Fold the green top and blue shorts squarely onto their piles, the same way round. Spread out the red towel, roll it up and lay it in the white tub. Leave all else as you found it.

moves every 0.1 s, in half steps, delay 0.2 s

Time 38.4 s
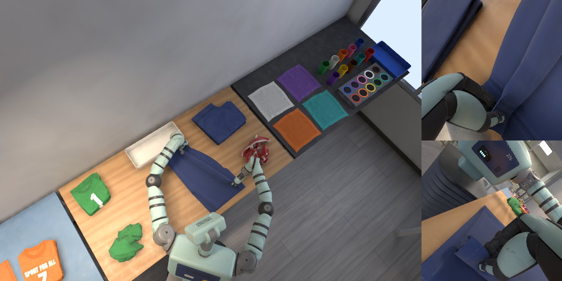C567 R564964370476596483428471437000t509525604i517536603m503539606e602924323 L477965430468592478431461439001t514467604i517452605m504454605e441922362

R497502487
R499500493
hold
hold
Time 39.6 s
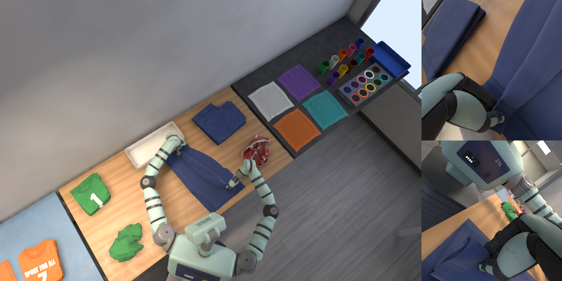C567 R553949361476596483427471438000t509525604i517536603m503539606e608922320 L474960427473594481428467439001t514467604i517452605m504454605e433921360

R463452470 L487480487
R463460468500502500500 L487482487499502497500
R463464466 L487482487
R462466465499502502500 L488482485
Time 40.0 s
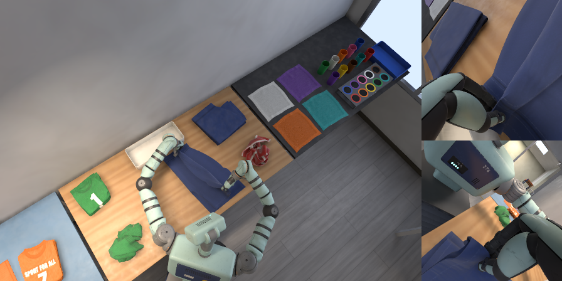C567 R544938356476596483426471439000t509525604i517536603m503539606e607920320 L471956425476595483426470439001t514467604i517452605m504454605e428919357

R462464465 L486484484
R462464465499502502500 L485484486500502500500
R462464465 L485482486
R462466465498502499500 L488484485500502500500
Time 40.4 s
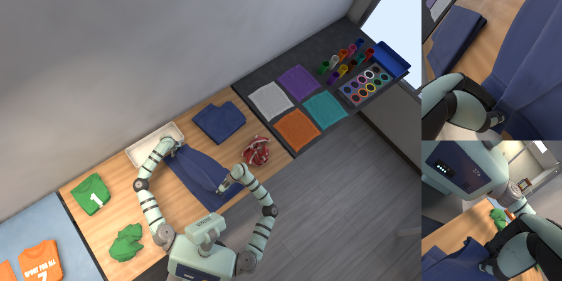C567 R534930348476596483425470440000t509525604i517536603m503539606e606920321 L467953422476596483425471440001t514467604i517452605m504454605e423917355

R462464465 L488484485
R462464465 L487482487498502499500
R463464466499502502500 L485482486
R467468468 L488484485
